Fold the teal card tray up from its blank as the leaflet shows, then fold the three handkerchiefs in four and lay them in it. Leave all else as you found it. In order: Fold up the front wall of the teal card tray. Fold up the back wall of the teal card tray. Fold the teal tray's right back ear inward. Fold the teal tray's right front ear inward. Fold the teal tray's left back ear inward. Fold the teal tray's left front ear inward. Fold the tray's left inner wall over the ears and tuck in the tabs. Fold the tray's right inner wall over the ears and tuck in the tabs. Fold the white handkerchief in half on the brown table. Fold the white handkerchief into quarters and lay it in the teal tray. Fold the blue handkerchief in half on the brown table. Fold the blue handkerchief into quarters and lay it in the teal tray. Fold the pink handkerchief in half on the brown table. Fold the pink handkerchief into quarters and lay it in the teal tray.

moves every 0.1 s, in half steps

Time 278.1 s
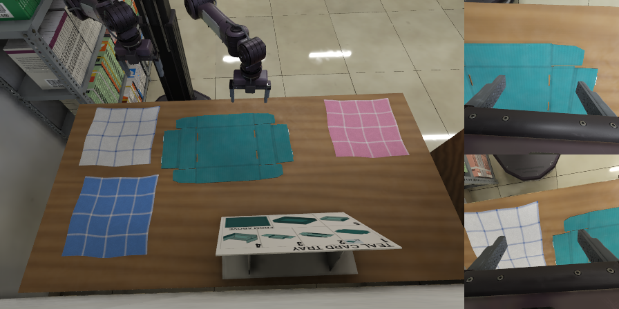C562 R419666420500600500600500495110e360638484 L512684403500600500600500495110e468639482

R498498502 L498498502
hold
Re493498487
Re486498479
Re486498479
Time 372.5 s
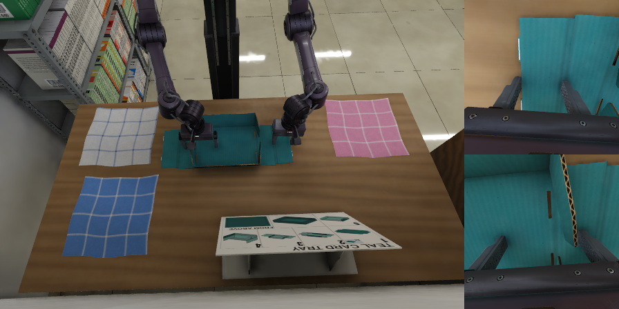C562 R464718374500600500400500498110e426646447 L545718376495600500400495501061e557646456

L490494501490502503500
L490494501482502502500
R500514504 L492494501478500502500
L492494501476500502500
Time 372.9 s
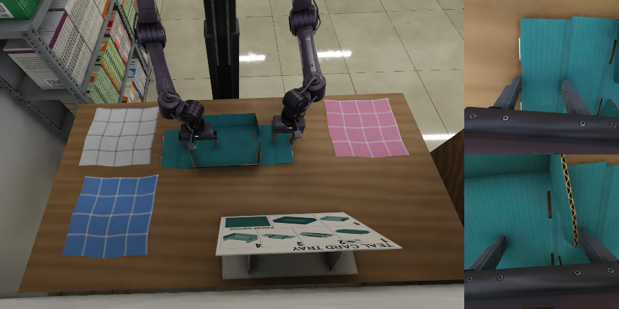C562 R464718374500600500400500498110e426646447 L545717376494599487400495502061e562646463

L492496501476502502500
L490496501478502502500
L490496499486498501500e513498527
L490496499496492502500e493502511
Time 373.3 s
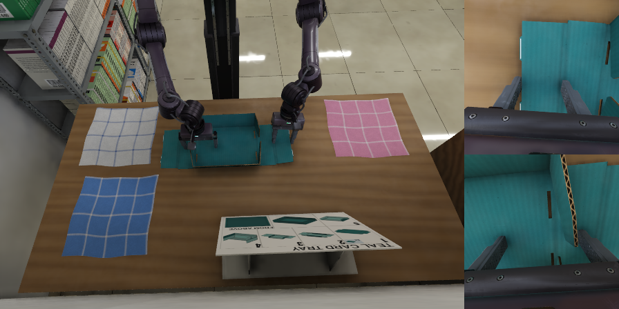C562 R464718374500600500400500498110e426646447 L545716376495596474400495501061e569645472

L490496497500490502500e490504501
L490498499500492502500
L492498499500496502500
R500512504
hold
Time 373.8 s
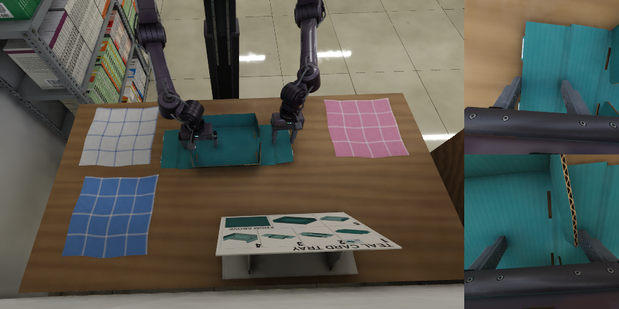C562 R464718374500600500400500498110e426646447 L545716376496596474400495496061e568645472

hold
Le507496493
Le529488483
Le544480476
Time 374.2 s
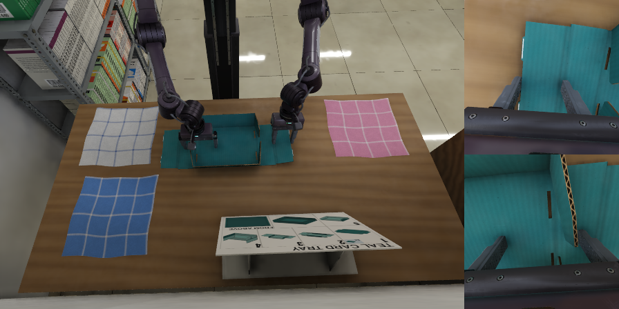C562 R464718374500600500400500498110e426646447 L545716376496596474400495496061e571644471

Le546476472
Le545474470
Le545472466
L490498499e541468466
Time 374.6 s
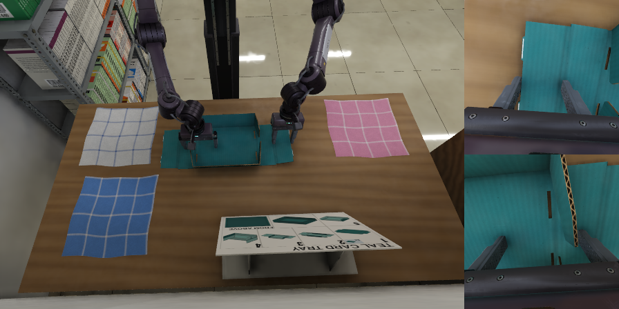C562 R464718374500600500400500498110e426646447 L545716376496597474400495496061e582638464

Le537466464
Le535466465
Le533466465
Le529466463
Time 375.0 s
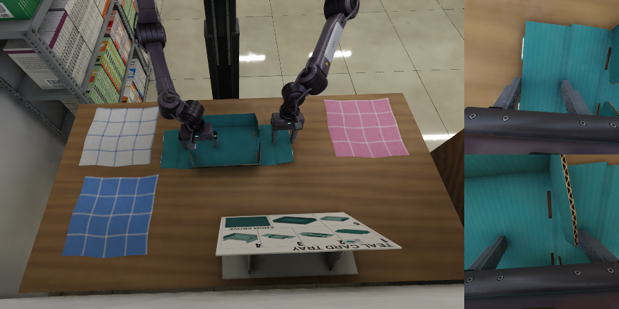C562 R464718374500600500400500498110e426646447 L545716376496597474400495496061e589631457

Le525464464
Le521464464
L492498499e519464464
Le517466464
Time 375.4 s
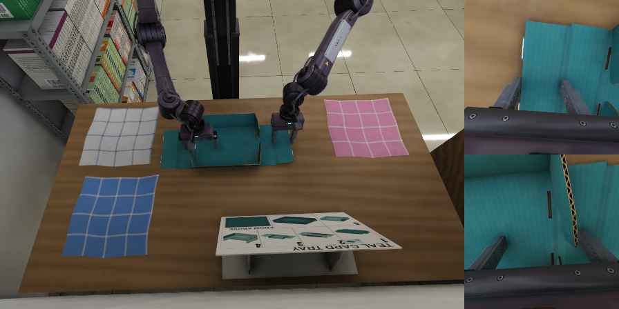C562 R464718374500600500400500498110e426646447 L545716376496597474400495496061e594623449

Le513466465
Le509464465
Le507464465
Le505466465
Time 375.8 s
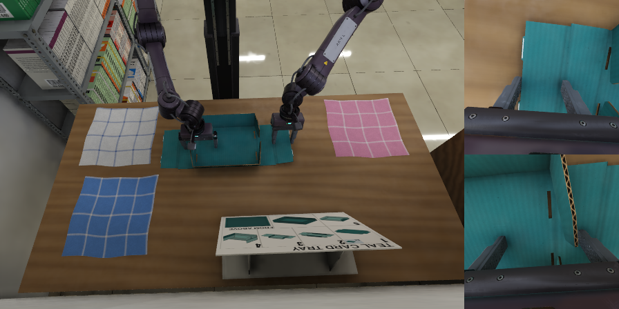C562 R464718374500600500400500498110e426646447 L545716376496597474400495496061e597615441

Le503466466
L492490499500500502500e501470470
L492480499504502504500e500480482
L490472499511502505500
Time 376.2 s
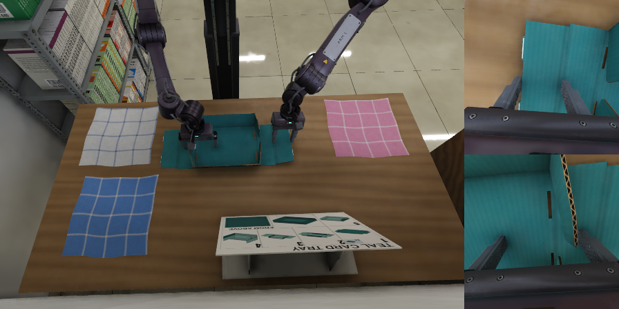C562 R464718374500600500400500498110e426646447 L545714376494597477400493496061e598609436

L488466499515502505500
L484464500517504506500
L480462498517506508500
L476460498517504506500
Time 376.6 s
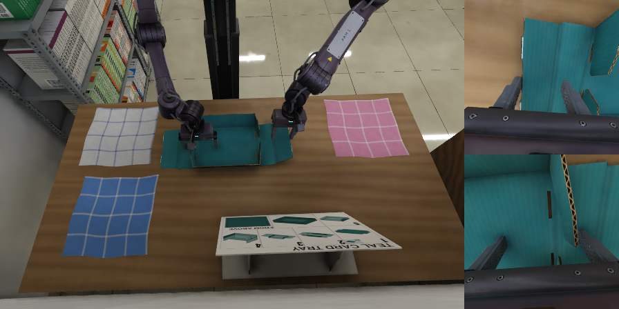C562 R464718374500600500400500498110e426646447 L542706376490599490401490498061e596607432

L472460499519504506500
L466462499515504507500
L462464498508502503500e483484471
L468472499504502502500
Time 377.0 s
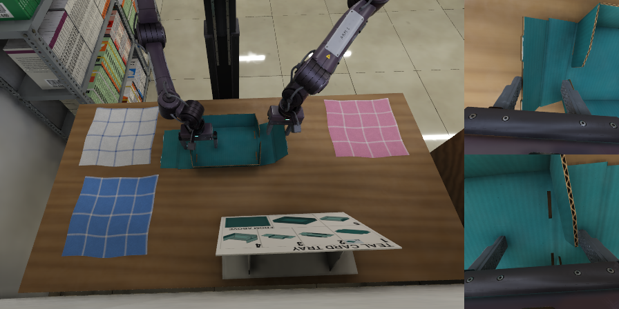C562 R464718374500600500400500498110e426646447 L537698376488599499401488498061e593604427

L480486500
L488496499
hold
L492500499500500502500
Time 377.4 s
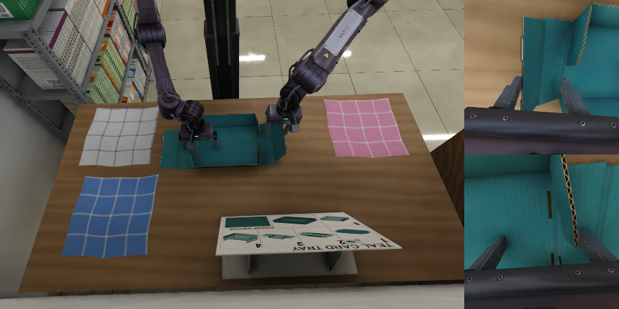C562 R464718374500600500400500498110e426646447 L536698376488599500401488499061e592603426

hold
hold
L480488500
L464476499
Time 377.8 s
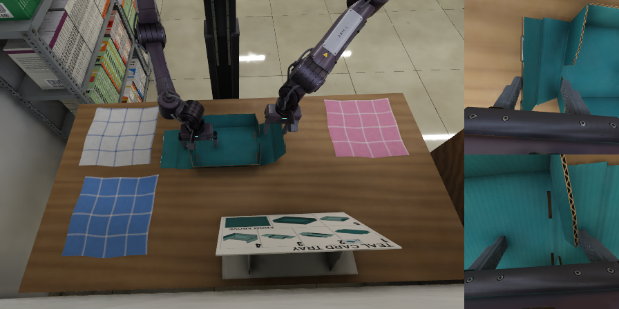C562 R464718374500600500400500498110e426646447 L534696376488599500401488498061e592603425

L456474498
L454476498
L452478499
L448480499
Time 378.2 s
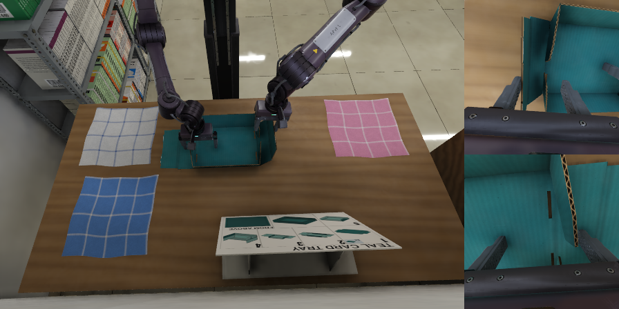C562 R464718374500600500400500498110e426646447 L524691375487599500401487498061e588603422

L448482499
L448488499
L446494499
L446500499e464498475
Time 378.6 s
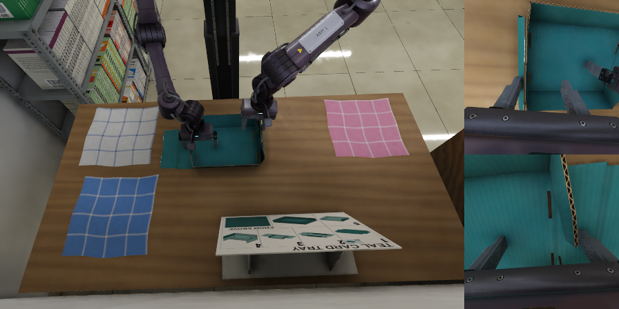C562 R464718374500600500400500498110e426646447 L513689375487599500401487499061e581604417

L450506501e463490473
L454512500e464496477
L456520500
L460526500
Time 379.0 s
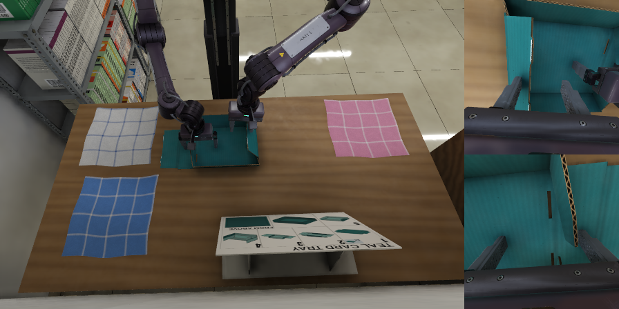C562 R464718374500600500400500498110e426646447 L503692375487599500401487499061e573603412

L476518500
L492506501
hold
hold
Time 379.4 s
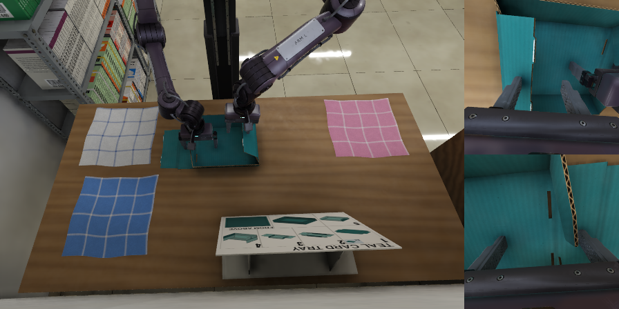C562 R464718374500600500400500498110e426646447 L501693375487599500401487499061e570604411

L514496501
L532490503500500502500
L553490503
L565492504
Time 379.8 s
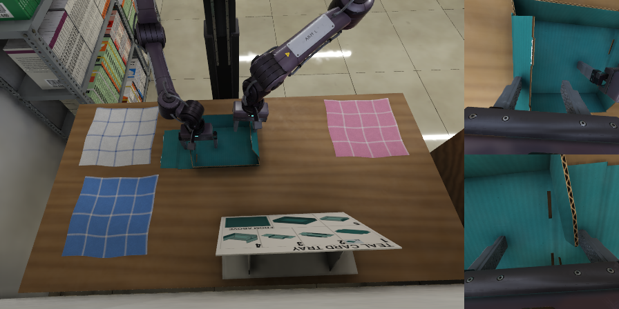C562 R464718374500600500400500498110e426646447 L509691375487599500401487499061e576603414

L571496503
L573500503
L570502501
L568504502
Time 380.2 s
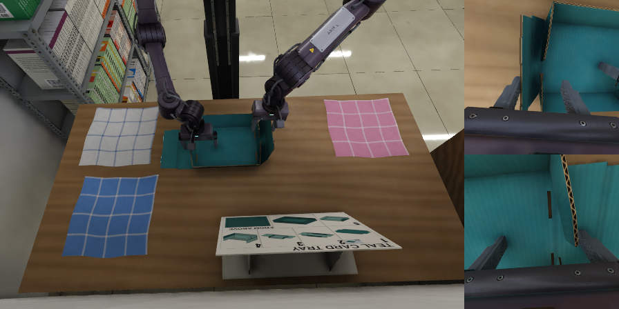C562 R464718374500600500400500498110e426646447 L525692376486599500401486499060e587601420

L568506502
L571506503
L571504503
L570502501
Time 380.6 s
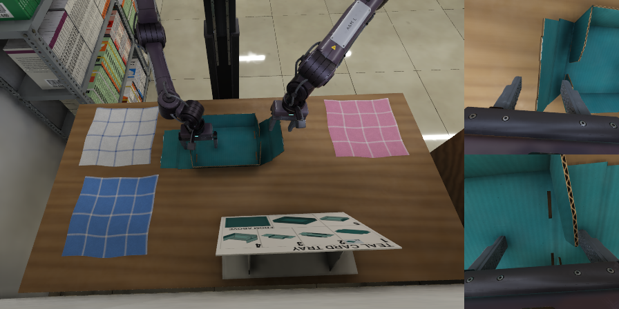C562 R464718374500600500400500498110e426646447 L541693376486599500401486499060e595599427

L570502501
L569506504
L558514503
L542522502
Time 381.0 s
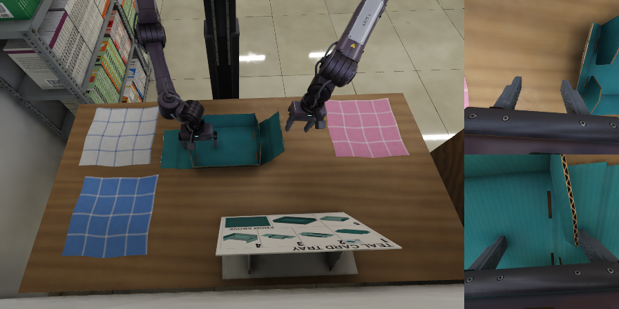C562 R464718374500600500400500498110e426646447 L555695376486599500401486499060e601597433

L520526502
L502526502
L496516500
hold
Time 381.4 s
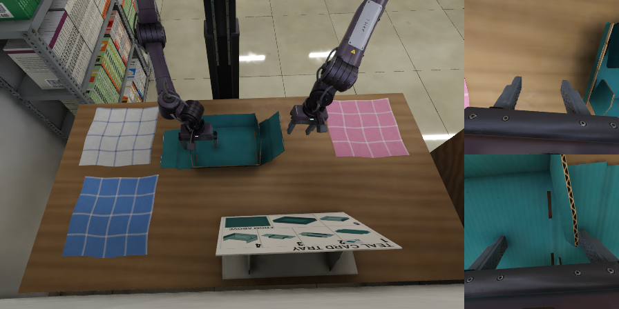C562 R464718374500600500400500498110e426646447 L557700376486599500401486499060e601598433

hold
L486494499
L476490496500498500500
L463484495
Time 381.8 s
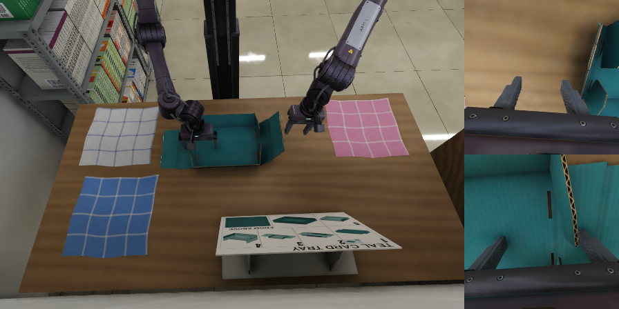C562 R464718374500600500400500498110e426646447 L553698376486599500401486498060e600598432

L456480498
L452478499
L452478499
L452480499500500502500e484496479
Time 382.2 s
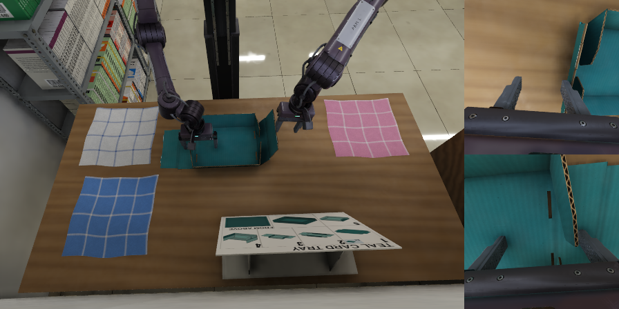C562 R464718374500600500400500498110e426646447 L544694376486599500401486498060e597599429

L450482499
L450488499500500502500
L450492499500500502500
L448498499500500504500
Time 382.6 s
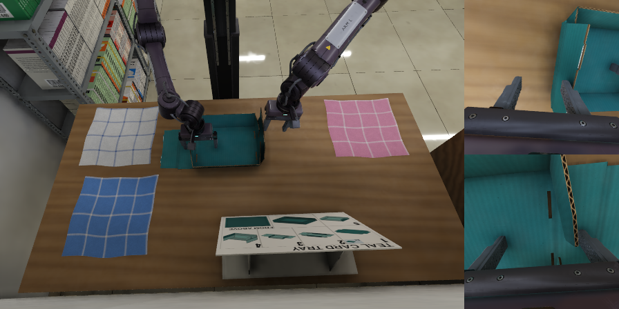C562 R464718374500600500400500498110e426646447 L532691375484599500401484498060e593599425

L448504499
L450510499
L452514499498500502500
L456524500
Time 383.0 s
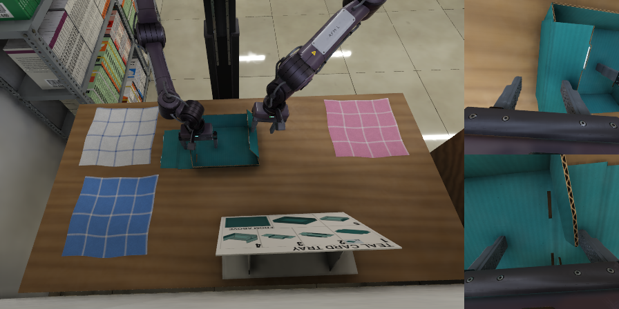C562 R464718374500600500400500498110e426646447 L523693375483598499402483498060e588602421

L462532502500500500500
L472536501
L482538502
L492534501
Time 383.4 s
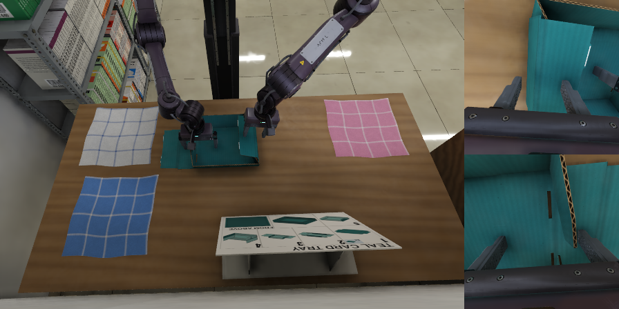C562 R464718374500600500400500498110e426646447 L515701375482598499402482498061e582606419

L498526502
R501514506 L502520502
L502520502
R501516506
